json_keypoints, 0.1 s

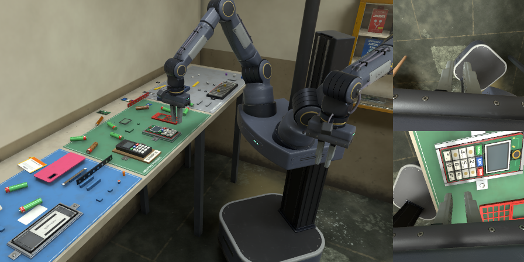R 475 -98 915, 0 0 -100, 63 -77 0, 19. L 200 474 1023, 0 0 -100, 58 -82 0, 15. Base. Camera 772 1070 1535, -27 -83 -49, -95 31 1
{"right": {"points": [474.7, -98.6, 1034.7, 462.3, -83.1, 914.8, 487.1, -113.3, 914.7]}, "left": {"points": [200.1, 474.2, 1143.4, 210.4, 459.3, 1023.5, 190.3, 488.0, 1023.3]}, "base": [0.0, 0.0, 0.000]}

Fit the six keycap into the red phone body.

{"right": {"points": [442.1, -151.2, 1043.2, 433.8, -133.1, 923.3, 450.3, -168.6, 923.2]}, "left": {"points": [199.6, 473.6, 1143.7, 210.1, 458.8, 1023.7, 190.0, 487.5, 1023.6]}, "base": [0.0, -0.1, 0.000]}
